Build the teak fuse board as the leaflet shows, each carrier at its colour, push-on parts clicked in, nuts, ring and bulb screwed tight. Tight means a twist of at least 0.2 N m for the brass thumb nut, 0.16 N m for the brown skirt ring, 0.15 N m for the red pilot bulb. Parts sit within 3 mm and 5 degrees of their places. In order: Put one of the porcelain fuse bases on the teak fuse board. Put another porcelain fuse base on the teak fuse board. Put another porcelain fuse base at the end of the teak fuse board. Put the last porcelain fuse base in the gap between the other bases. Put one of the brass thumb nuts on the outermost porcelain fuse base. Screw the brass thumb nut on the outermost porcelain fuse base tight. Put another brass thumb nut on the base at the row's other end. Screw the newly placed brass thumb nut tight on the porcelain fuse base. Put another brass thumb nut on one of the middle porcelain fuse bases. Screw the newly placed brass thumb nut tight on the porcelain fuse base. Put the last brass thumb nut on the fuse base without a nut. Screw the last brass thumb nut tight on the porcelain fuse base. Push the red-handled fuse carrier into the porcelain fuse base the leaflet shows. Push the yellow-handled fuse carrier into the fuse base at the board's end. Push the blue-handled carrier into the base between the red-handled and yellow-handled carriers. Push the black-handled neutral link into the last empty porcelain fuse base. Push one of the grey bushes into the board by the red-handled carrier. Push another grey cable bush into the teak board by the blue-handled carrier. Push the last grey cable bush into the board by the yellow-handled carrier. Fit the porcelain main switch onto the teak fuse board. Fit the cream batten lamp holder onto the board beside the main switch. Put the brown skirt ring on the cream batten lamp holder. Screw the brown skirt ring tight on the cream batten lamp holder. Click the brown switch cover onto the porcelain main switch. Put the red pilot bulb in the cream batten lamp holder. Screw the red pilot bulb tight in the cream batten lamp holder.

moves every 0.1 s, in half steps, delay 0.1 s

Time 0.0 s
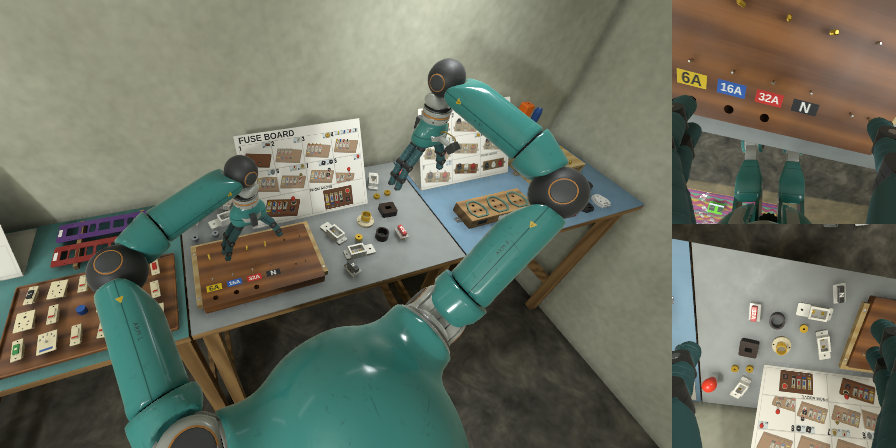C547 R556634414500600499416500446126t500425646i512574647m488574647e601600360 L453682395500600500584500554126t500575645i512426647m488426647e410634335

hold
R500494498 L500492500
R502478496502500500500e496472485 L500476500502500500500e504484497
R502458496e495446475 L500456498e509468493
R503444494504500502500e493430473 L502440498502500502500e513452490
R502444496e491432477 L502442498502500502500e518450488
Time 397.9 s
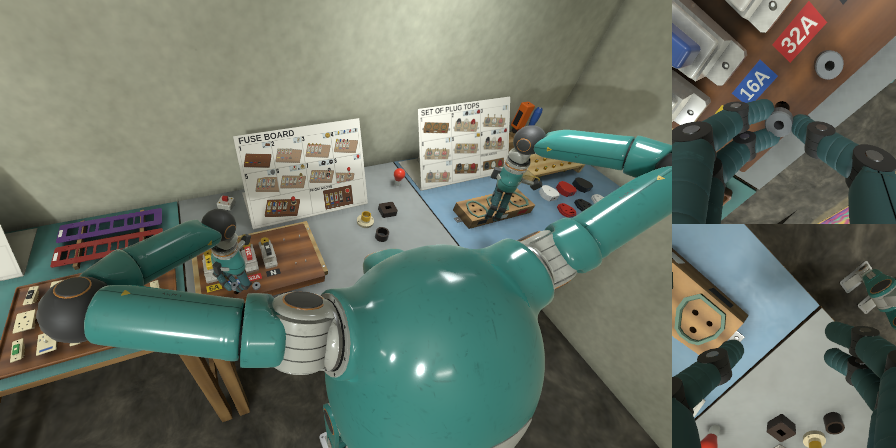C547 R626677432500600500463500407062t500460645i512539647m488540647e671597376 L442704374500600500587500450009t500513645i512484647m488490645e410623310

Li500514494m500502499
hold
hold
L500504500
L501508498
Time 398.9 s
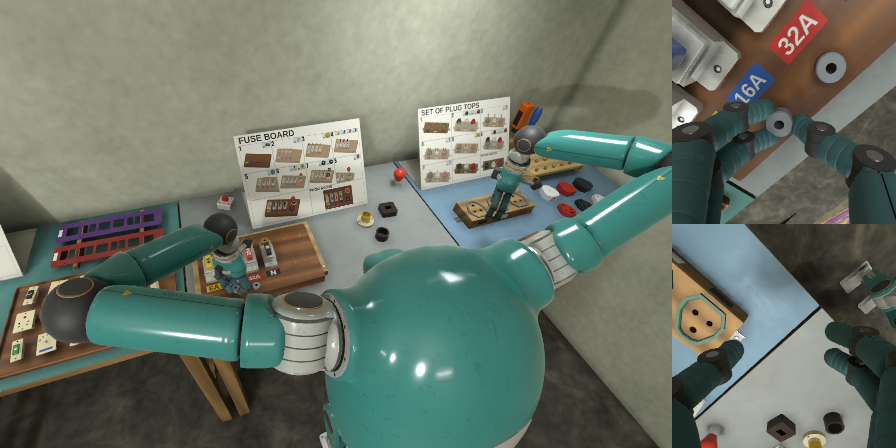C547 R626677432500600500463500407062t500460645i512539647m488540647e671597376 L442706374500600500587500450010t500513645i512484647m488489645e410624310

L500508500
L500506500
hold
Li500513495m500505498
hold
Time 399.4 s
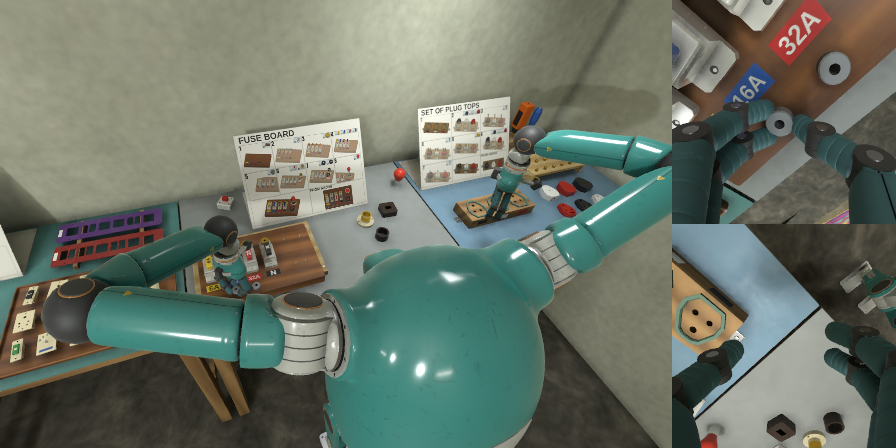C547 R626676432500600500463500407062t500460645i512539647m488540647e671597376 L442708374500600500587500450010t500514645i512484647m488488646e410625311

hold
L500500500t500494498i500507498m500503499
L500498500t500500501i500501500m500500501
Lt500501500i500499500m500498500
L500496500t500502500i500497500m500497500
L500490500t500503499i500496499m500496499
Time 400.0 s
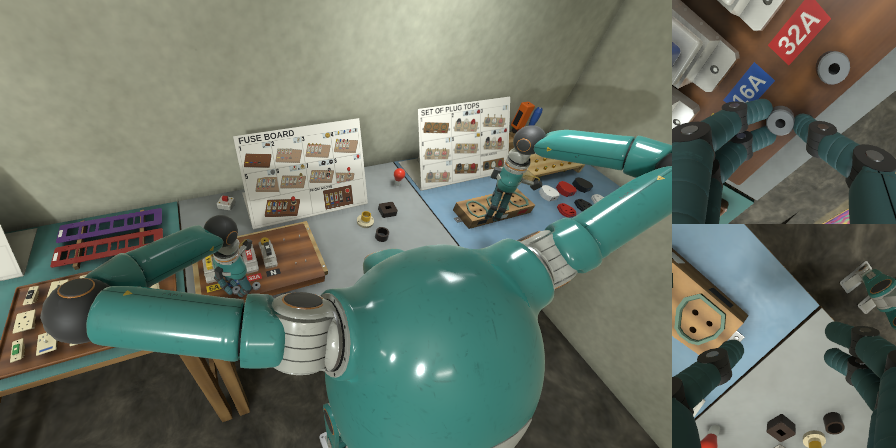C547 R626677432500600500463500407062t500460645i512539647m488540647e671597376 L442708374500600500587500450015t500516646i512482647m488486646e410625310

L502484501t500509499i500492499m500491500
L508484496t500510500i500492500m500490501
L514490490t500507500i500495500
L517498489
L516502491t500501500
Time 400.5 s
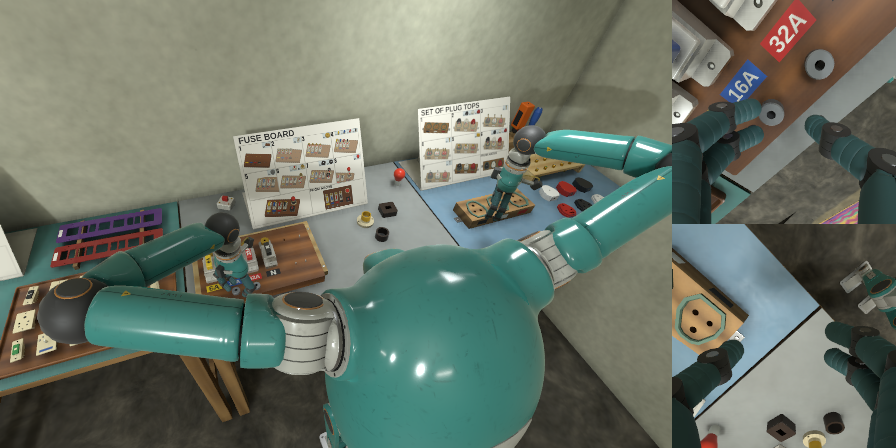C547 R626676432500600500463501407062t500460645i512539647m488540647e671597376 L444705372500600500587500450033t500525645i512475647m488476647e410623310

L510504495
L505502498
hold
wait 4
L500504500
L500508500
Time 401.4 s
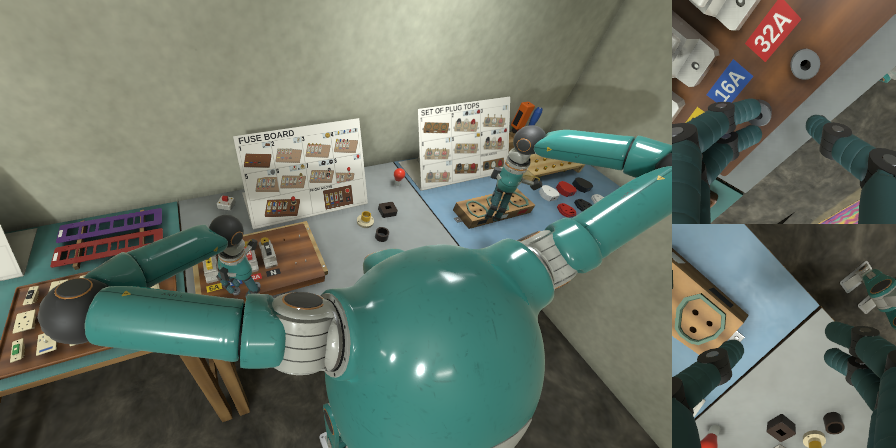C547 R626676432500600500463500407062t500460645i512539647m488540647e671597376 L446705371500600500587500450034t500526645i512475647m488475647e410624310

L500510500
L500512500
L503516499
L503518499
L503522499
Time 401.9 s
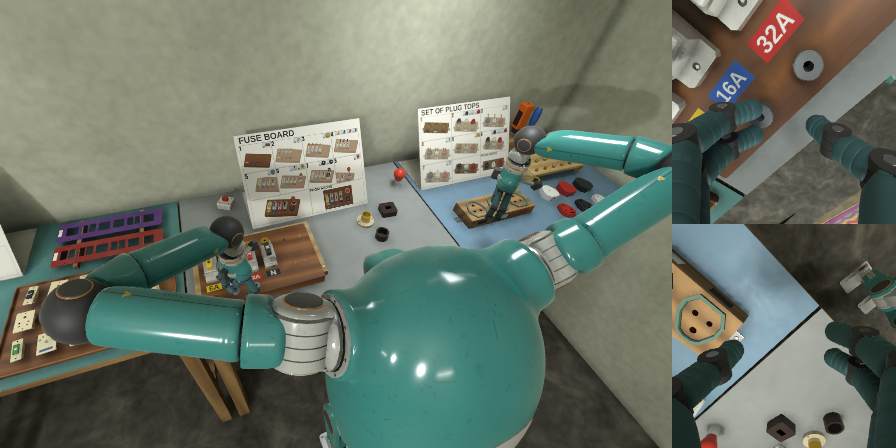C547 R626677432500600500463500407062t500460645i512539647m488540647e671597376 L446706372499600501587502450033t500526645i512476646m488476645e410624310

L503524499i500499502m500498502
L500500500499500497500m500497502
L503498499i500497503m500496503
L500502500
hold
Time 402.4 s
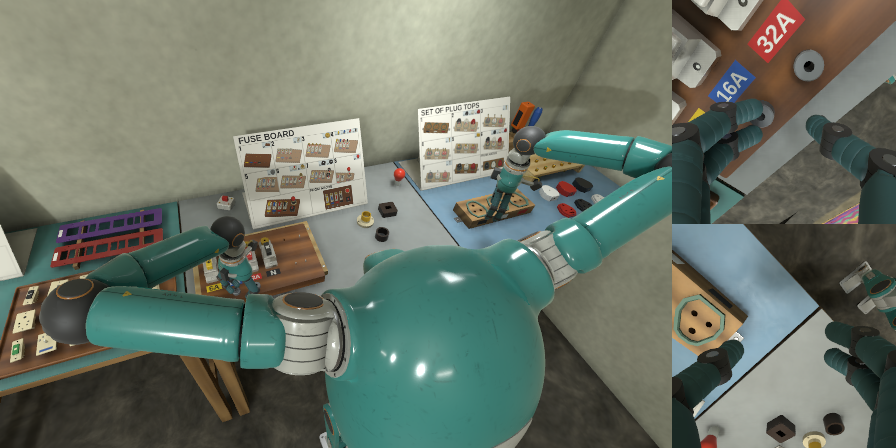C547 R626677432500600500463500407062t500460645i512539647m488540647e671597376 L446706372499600501587502450033t500526645i512476647m488476646e410624310

Li500498501
Li500498501
L500500500499500497500
L503484499
L499464502t500501500i500497500m500498500
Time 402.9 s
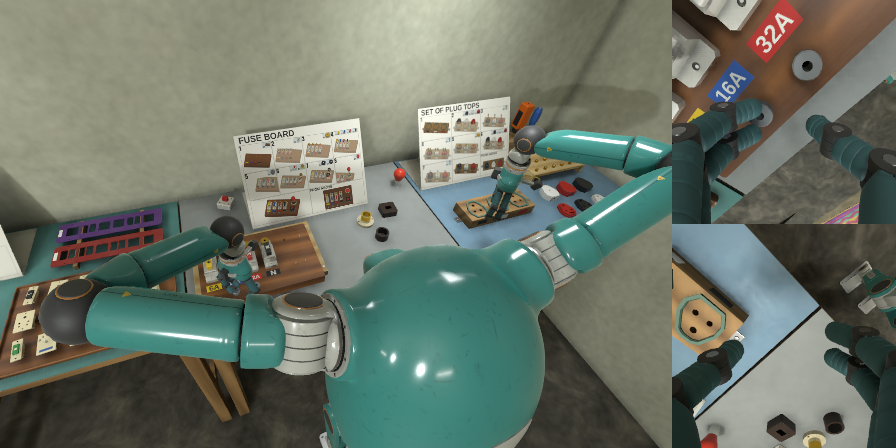C547 R626676432500600500463501407062t500460645i512539647m488540647e671597376 L446706372500600501587501450034t500526645i512475647m488474647e410624310

L489440511498496499500i500499499m500500499
L476430525498494499500t500501500i500500499
R500502500 L454440553500492500500i500501499
L433462575500490500500
L425488587498488499500
